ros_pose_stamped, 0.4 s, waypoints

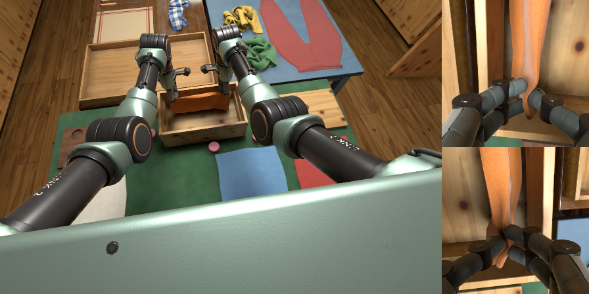R 655 -105 124, 8 0 -100, 100 1 8, 1, tips 0 -20 144, 12 -2 145, -12 -1 145. L 653 95 123, 8 0 -100, -100 -1 -8, 0, tips 0 21 144, 12 4 145, -12 4 145. Base. Camera 115 -9 769, 41 -6 -91, -15 -99 0
right_pose: {position: {x: 0.6551, y: -0.1045, z: 0.1244}, orientation: {x: 0.705, y: 0.708, z: 0.031, w: 0.028}}
right_gripper: {position: 0.0014}
right_thumb: {thumb_x: 0.0000, thumb_y: -0.0202, thumb_z: 0.1442}
right_index: {index_x: 0.0115, index_y: -0.0021, index_z: 0.1451}
right_middle: {middle_x: -0.0115, middle_y: -0.0013, middle_z: 0.1452}
left_pose: {position: {x: 0.6531, y: 0.0954, z: 0.1229}, orientation: {x: -0.710, y: 0.703, z: -0.029, w: 0.026}}
left_gripper: {position: 0.0002}
left_thumb: {thumb_x: 0.0000, thumb_y: 0.0213, thumb_z: 0.1441}
left_index: {index_x: 0.0115, index_y: 0.0040, index_z: 0.1446}
left_middle: {middle_x: -0.0115, middle_y: 0.0042, middle_z: 0.1446}
base: {forward: 0.0000, left: 0.0000, turn_left: 0.000}

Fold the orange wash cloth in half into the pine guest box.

right_pose: {position: {x: 0.6560, y: -0.1042, z: 0.1276}, orientation: {x: 0.704, y: 0.709, z: 0.030, w: 0.028}}
right_gripper: {position: 0.0005}
right_thumb: {thumb_x: 0.0000, thumb_y: -0.0015, thumb_z: 0.1369}
right_index: {index_x: 0.0115, index_y: -0.0157, index_z: 0.1377}
right_middle: {middle_x: -0.0115, middle_y: -0.0152, middle_z: 0.1372}
left_pose: {position: {x: 0.6544, y: 0.0964, z: 0.1263}, orientation: {x: -0.710, y: 0.703, z: -0.032, w: 0.029}}
left_gripper: {position: 0.0000}
left_thumb: {thumb_x: 0.0000, thumb_y: 0.0028, thumb_z: 0.1368}
left_index: {index_x: 0.0115, index_y: 0.0169, index_z: 0.1373}
left_middle: {middle_x: -0.0115, middle_y: 0.0166, middle_z: 0.1379}
